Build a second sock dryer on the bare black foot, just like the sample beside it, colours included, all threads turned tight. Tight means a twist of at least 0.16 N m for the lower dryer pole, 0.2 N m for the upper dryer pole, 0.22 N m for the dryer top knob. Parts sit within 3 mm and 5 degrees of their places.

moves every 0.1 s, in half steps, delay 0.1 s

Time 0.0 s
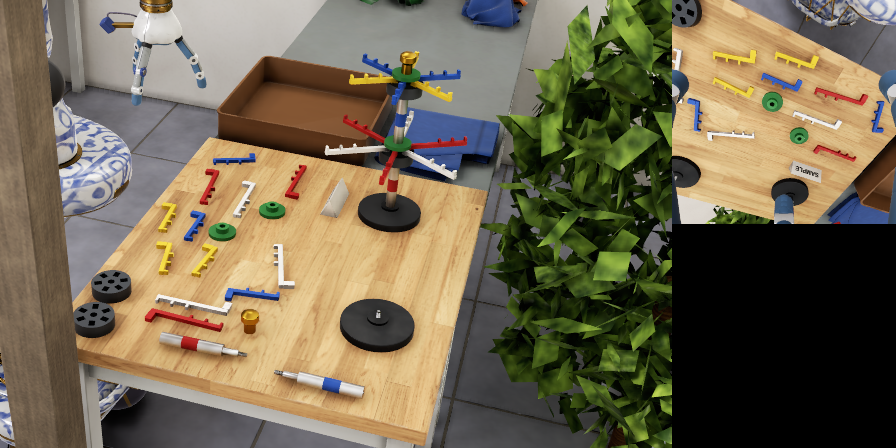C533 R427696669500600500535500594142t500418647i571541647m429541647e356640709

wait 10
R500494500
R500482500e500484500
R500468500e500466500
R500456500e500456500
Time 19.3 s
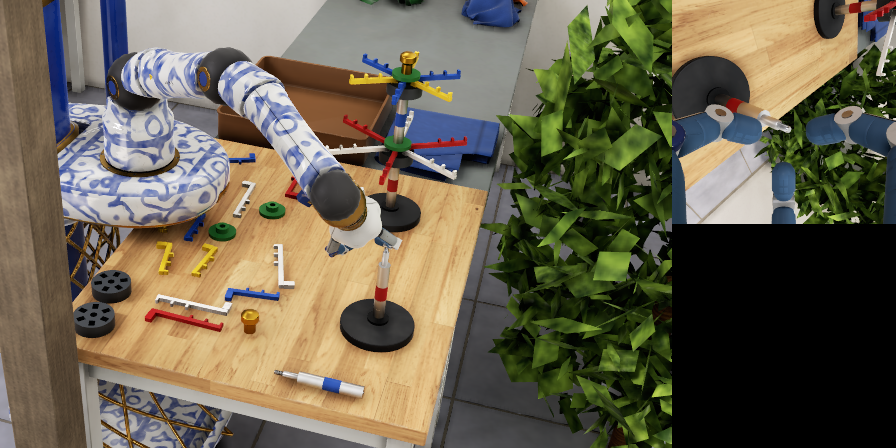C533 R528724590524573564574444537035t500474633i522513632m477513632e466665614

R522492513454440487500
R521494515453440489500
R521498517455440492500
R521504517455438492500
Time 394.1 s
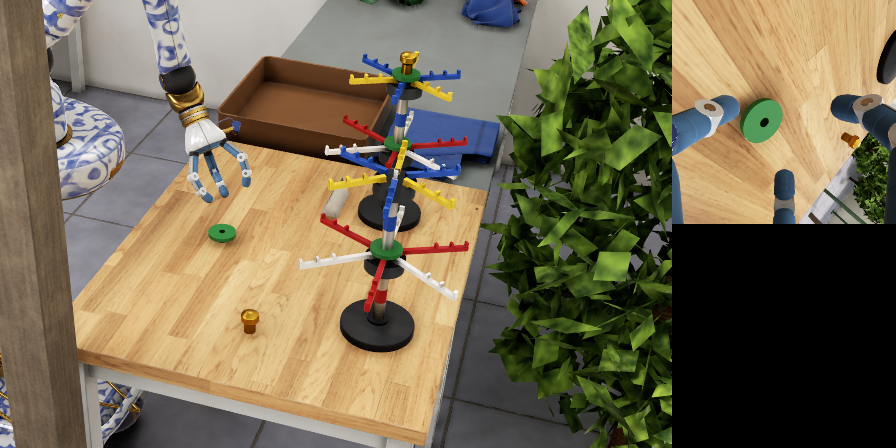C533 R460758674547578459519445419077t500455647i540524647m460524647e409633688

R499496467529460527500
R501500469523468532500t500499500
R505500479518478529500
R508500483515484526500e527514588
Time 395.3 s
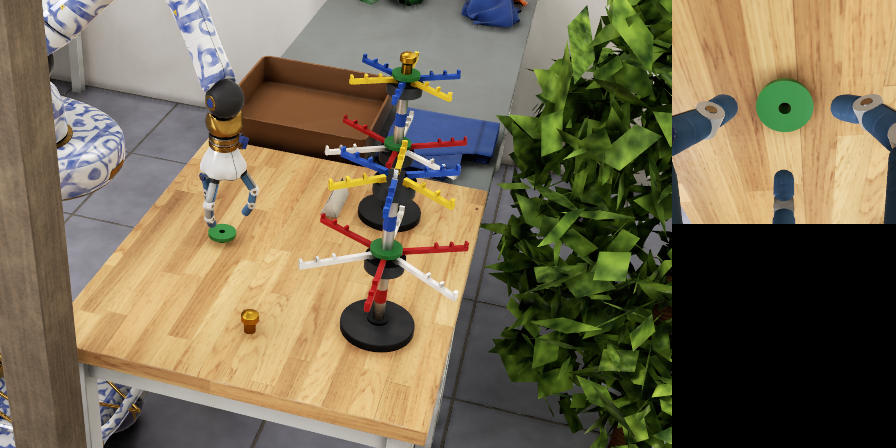C533 R460763662500600500565500424077t500453647i540524647m459523646e417641698

R499522498
R499544498500498500500
R500550498
R500542500
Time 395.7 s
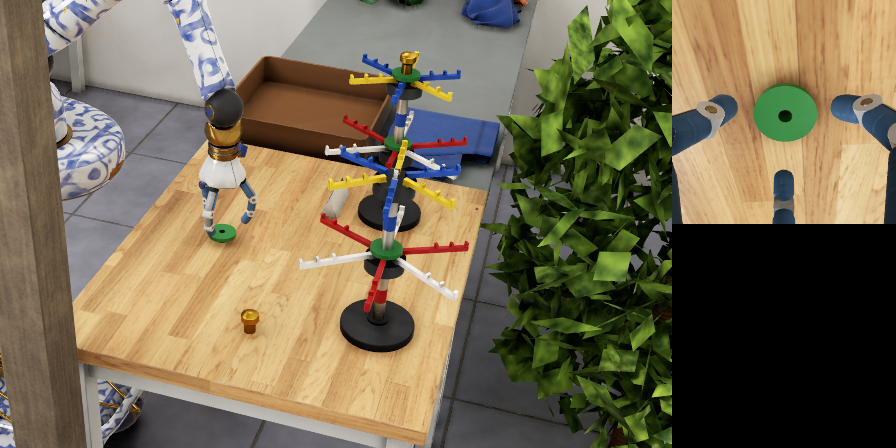C533 R460769662500600500565501424077t500453647i540524647m459523646e419643697

R498532500
R498522500
hold
R500502500
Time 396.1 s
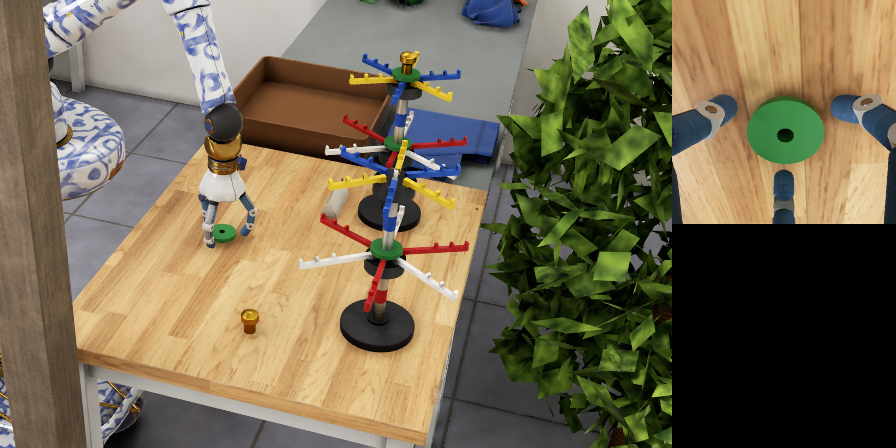C533 R460776661500600500565500424077t500453647i540524647m459523646e423648695

hold
hold
Rt500510500i493495500m506496500
Ri494496500m505497501
Rt500510500i494496500m505497501
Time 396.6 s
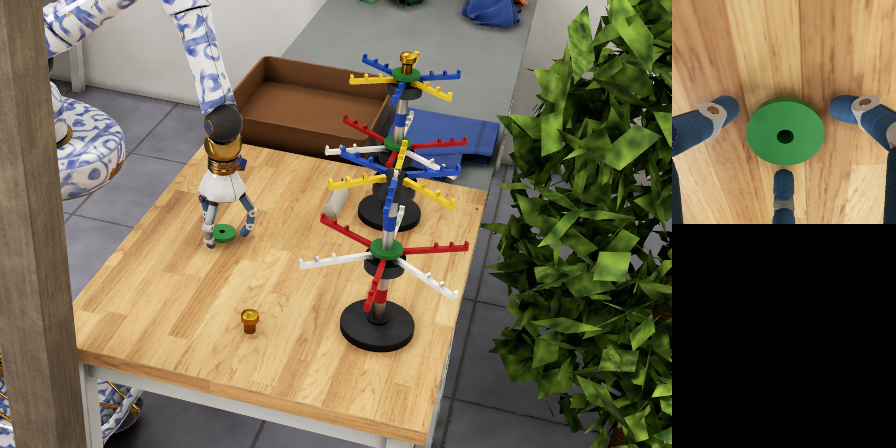C533 R460776661500600500565500424071t500458647i538522647m461522647e423648694

Rt500506500i494497500m505497501
Ri494497500m506497500
Ri494497500m506497500
Ri495497500m506497500
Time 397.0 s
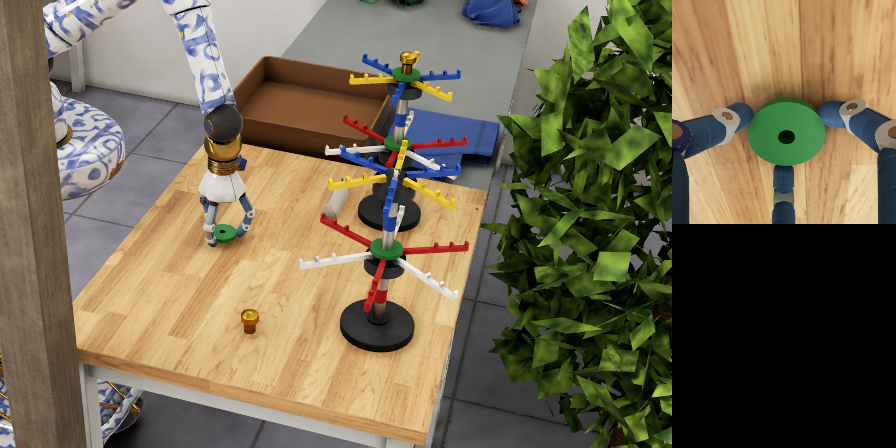C533 R460776661500600500565500424056t500466647i531518647m468519647e423648694

Ri495496500m506497500
Rt500501499i495496499m506496499
Rt500502499i495496499m507496499
Rt500503498i494497499
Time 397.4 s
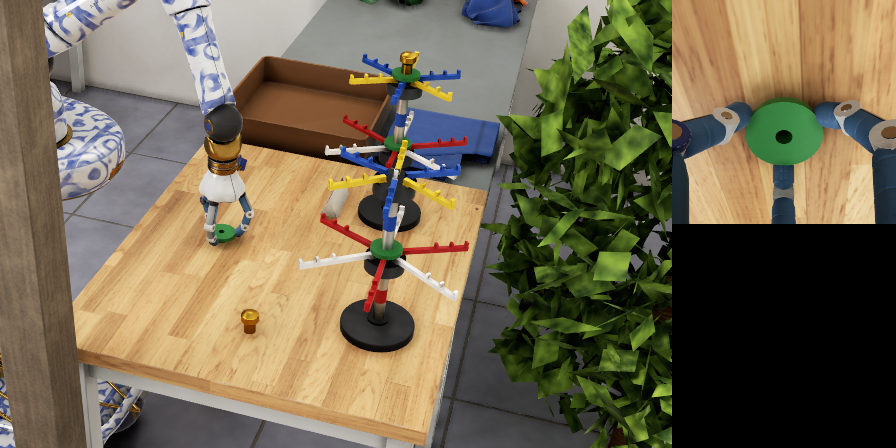C533 R460776661500600500565500424052t500465647i529516648m471516648e423648694

Rt500504499m506498499
R500498500t500505499
R500490500t500506499
R500480500
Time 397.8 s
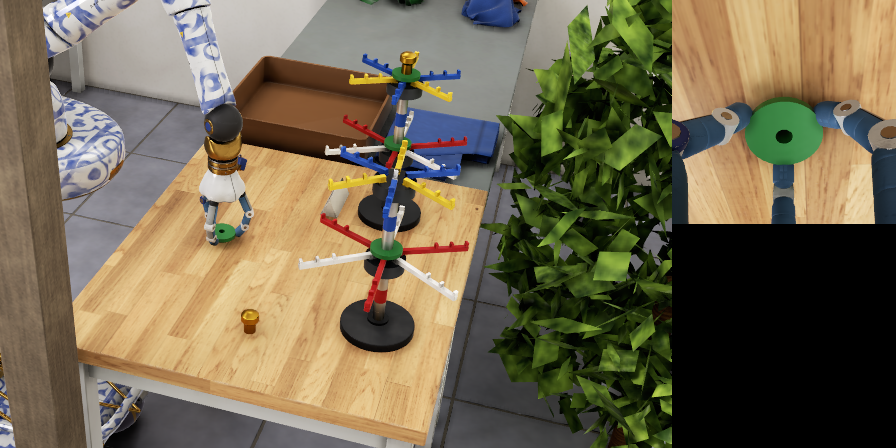C533 R460775661500600500565500424051t500466646i529516648m471516648e423648694

R500462500
R500444500
R496426491502494499500
R492410482505488497500
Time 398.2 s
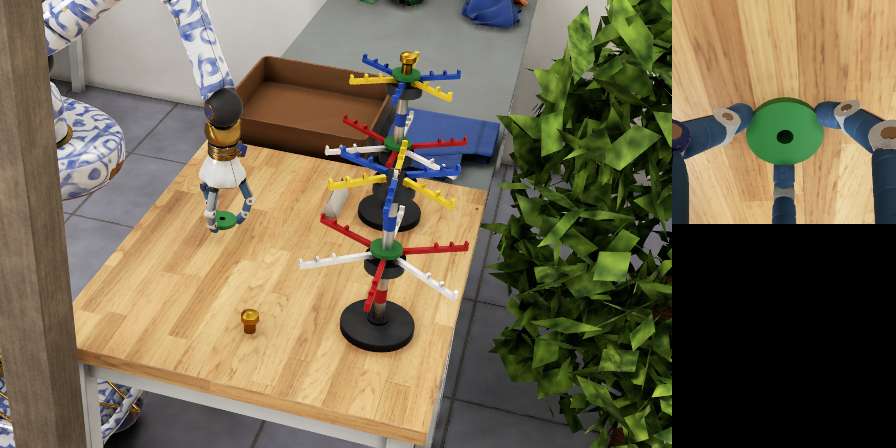C533 R460765661500600500566500425051t500466646i529517648m471517648e419643696

R490396471505482495500e442446486
R488386464507478496500
R486384462507476497500
R487384460505476497500
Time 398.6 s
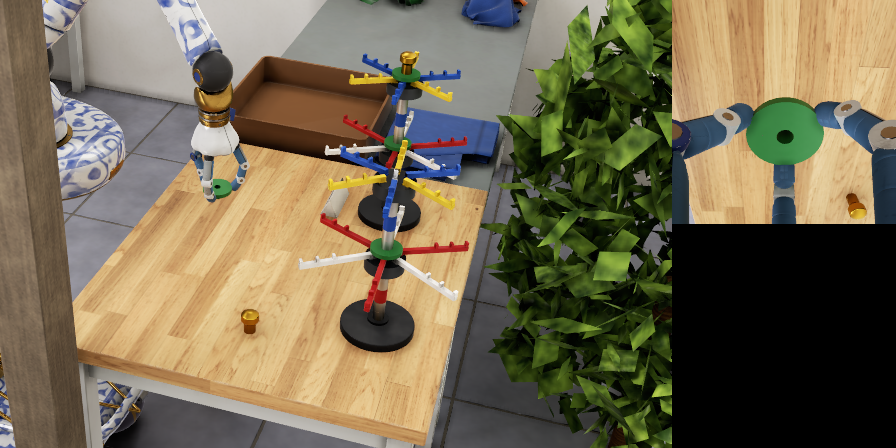C533 R457742655504600505576500435051t500466646i529517648m471517648e406631693

R485384460503476497500
R485386458501474496500
R486386456500474498500
R488384456498476500500
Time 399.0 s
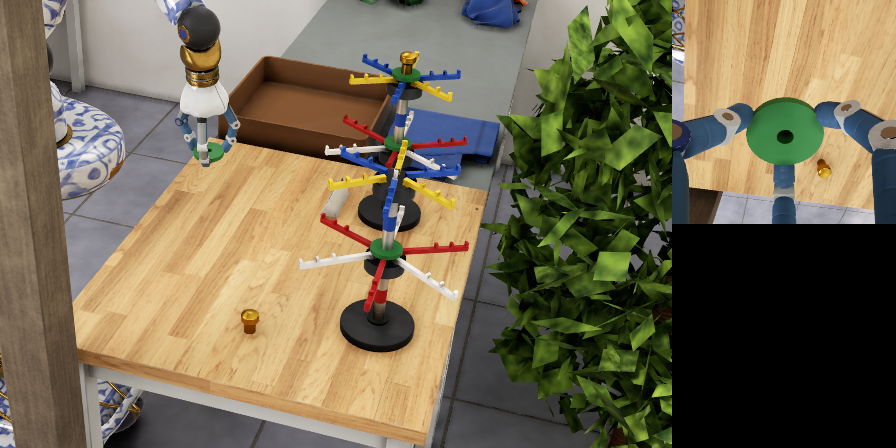C533 R453716646506600507587498450051t500466646i529517648m472517648e392622687

R486384456496478501500
R486386456496478501500
R486386454496478501500
R486386454495480503500
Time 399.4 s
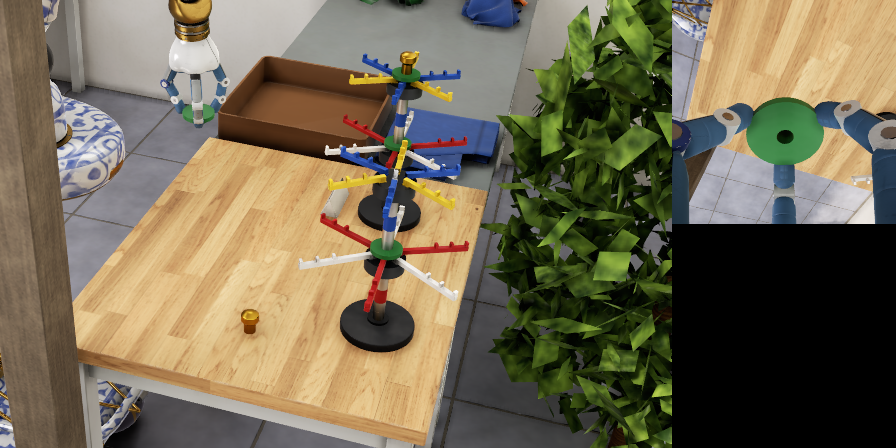C533 R450691636505600505594497466051t500466646i529517648m472517648e384619684

R485388451495482505500e519508490
R485394451493484504500e530512486
R487420458493486504500
R489450467495490505500
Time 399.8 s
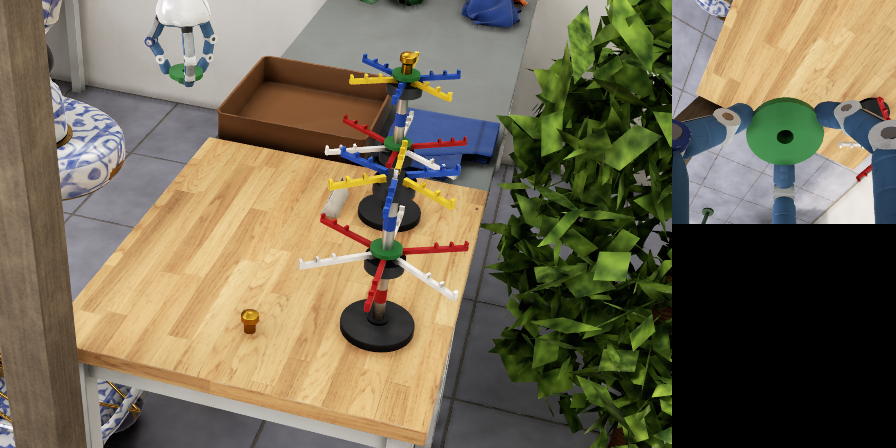C533 R446667626502600501598498478051t500466646i529517648m471517648e386620681

R494476480
hold
hold
hold
hold
